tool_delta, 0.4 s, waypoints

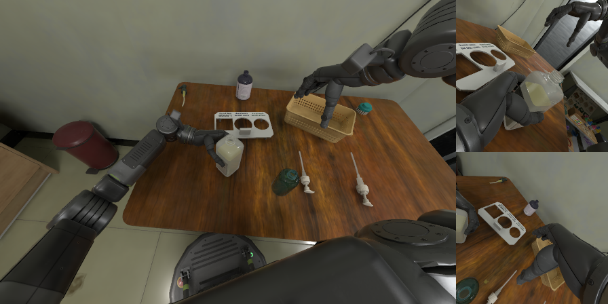R 232 262 318, 0 100 0, -30 0 96, 96, tips 15 -12 123, 21 106 124, 4 106 125, -13 107 122, -28 104 102. L 29 421 258, 63 26 -73, -76 0 -65, 60, tips 16 -9 124, 21 -83 125, 4 -84 125, -13 -83 122, -28 -82 109. Base. Head -17 48. Camera 503, 4 84 55, 100 -5 0

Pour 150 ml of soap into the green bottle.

R500500500500500500500 L500500500500500500485t501463492i499521497m500510498r500505499l500503500 B500500500
